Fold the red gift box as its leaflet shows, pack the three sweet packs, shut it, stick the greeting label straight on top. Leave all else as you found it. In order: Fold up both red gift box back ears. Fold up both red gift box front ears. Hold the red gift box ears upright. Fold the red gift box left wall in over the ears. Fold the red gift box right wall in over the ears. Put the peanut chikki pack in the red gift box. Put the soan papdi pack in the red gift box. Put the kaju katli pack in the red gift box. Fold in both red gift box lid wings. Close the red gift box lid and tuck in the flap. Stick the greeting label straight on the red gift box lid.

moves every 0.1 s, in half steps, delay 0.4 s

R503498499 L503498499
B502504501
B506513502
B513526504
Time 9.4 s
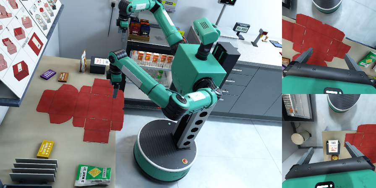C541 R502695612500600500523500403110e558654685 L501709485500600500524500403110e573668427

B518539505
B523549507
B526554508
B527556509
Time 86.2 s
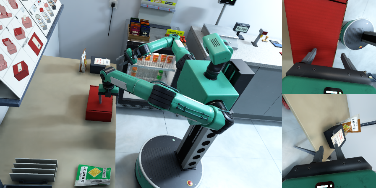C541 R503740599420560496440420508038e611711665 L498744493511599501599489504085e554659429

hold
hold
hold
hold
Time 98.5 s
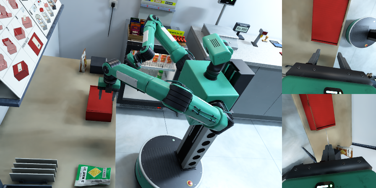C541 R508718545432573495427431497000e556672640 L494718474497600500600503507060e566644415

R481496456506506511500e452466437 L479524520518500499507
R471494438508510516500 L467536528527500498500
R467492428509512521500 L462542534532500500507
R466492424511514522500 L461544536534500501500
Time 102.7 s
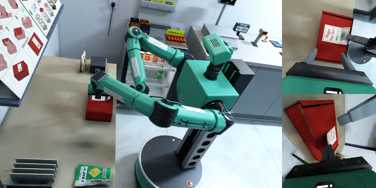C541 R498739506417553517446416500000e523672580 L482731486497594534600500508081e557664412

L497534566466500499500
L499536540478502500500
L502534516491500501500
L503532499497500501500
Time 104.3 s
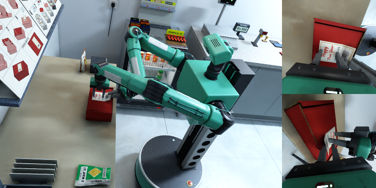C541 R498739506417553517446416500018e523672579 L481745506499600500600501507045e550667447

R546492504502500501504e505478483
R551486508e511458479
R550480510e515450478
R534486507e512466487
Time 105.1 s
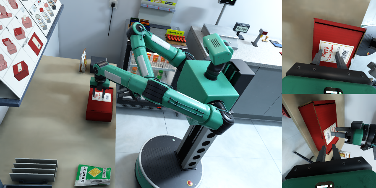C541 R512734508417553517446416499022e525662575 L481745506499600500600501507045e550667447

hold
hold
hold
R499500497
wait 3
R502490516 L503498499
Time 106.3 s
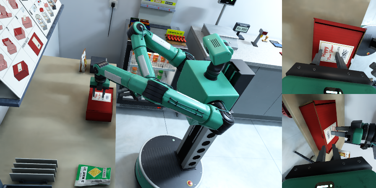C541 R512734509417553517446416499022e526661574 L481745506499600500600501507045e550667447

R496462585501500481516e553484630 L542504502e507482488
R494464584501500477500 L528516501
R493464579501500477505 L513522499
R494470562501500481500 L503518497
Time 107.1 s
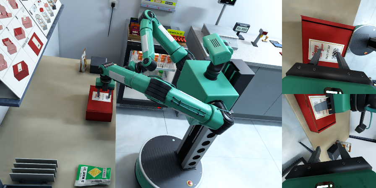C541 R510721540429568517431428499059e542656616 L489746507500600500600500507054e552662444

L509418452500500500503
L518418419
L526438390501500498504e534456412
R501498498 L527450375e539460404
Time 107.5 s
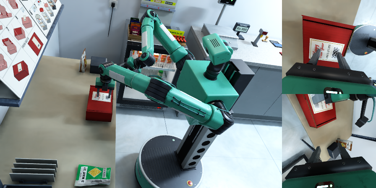C541 R509720543433572518427432499059e547658624 L489744506499600500600501507058e552661443

L527454375500500500504e544468403
L529454376e549474406
L530456380e550480415
L524464404
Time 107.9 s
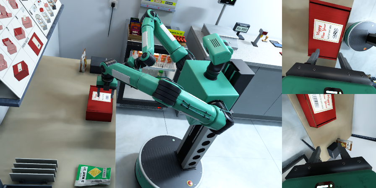C541 R509719543432571518427431498059e547657624 L492729488500600500600500507065e558651429

L517478438
L508488471
L504496491
hold
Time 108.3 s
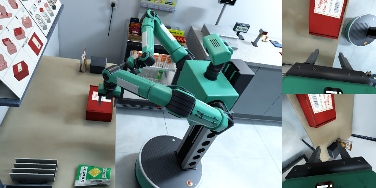C541 R509719543432571518427431499059e547658624 L497720463499600500600501507069e568645409

hold
hold
hold
L503498499
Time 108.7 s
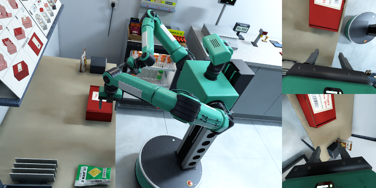C541 R509719543432571518427431499059e547658624 L498718457499600500600500507069e572644403

hold
hold
hold
hold
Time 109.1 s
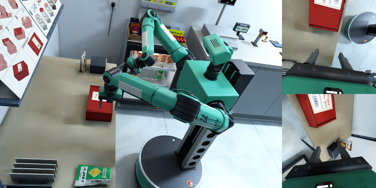C541 R509719543432571518427431499059e547658624 L498718457500600500600500507069e572644403

hold
hold
hold
hold
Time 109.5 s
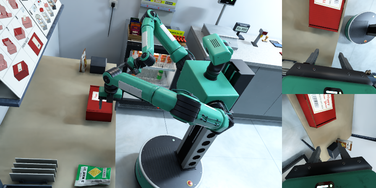C541 R509719543432571518427431499059e547658624 L498718457500600500600500507069e572644403

done
